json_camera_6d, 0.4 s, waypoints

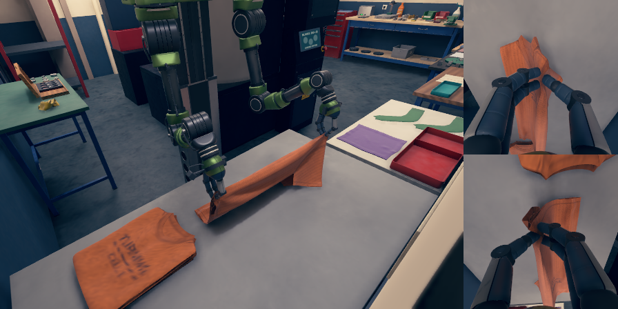R -53 130 797, 3 82 57, -60 -45 66, 0, tips 0 -8 145, 12 3 146, -12 3 146. L 426 -102 1099, 3 82 57, 57 45 -68, 1, tips 0 10 146, 12 -8 146, -12 -7 146. Base. Camera 762, -3 -82 -58
{"right": {"position": [-0.053, 0.130, 0.797], "rotation": [-0.798, 0.364, -0.480, -0.602, -0.446, 0.663], "gripper": 0.000, "thumb": [0.000, -0.008, 0.145], "index": [0.012, 0.003, 0.146], "middle": [-0.012, 0.003, 0.146]}, "left": {"position": [0.426, -0.102, 1.099], "rotation": [0.819, -0.349, 0.456, 0.573, 0.454, -0.682], "gripper": 0.001, "thumb": [0.000, 0.010, 0.146], "index": [0.012, -0.008, 0.146], "middle": [-0.012, -0.007, 0.146]}, "base": [0.000, 0.000, 0.000]}

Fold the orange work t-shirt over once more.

{"right": {"position": [-0.095, 0.070, 0.816], "rotation": [-0.783, 0.379, -0.493, -0.621, -0.437, 0.650], "gripper": 0.000, "thumb": [0.000, 0.021, 0.126], "index": [0.012, -0.020, 0.132], "middle": [-0.012, -0.021, 0.132]}, "left": {"position": [0.384, -0.162, 1.117], "rotation": [0.798, -0.373, 0.474, 0.602, 0.449, -0.660], "gripper": 0.000, "thumb": [0.000, -0.021, 0.126], "index": [0.012, 0.016, 0.134], "middle": [-0.012, 0.016, 0.134]}, "base": [0.000, 0.000, 0.000]}
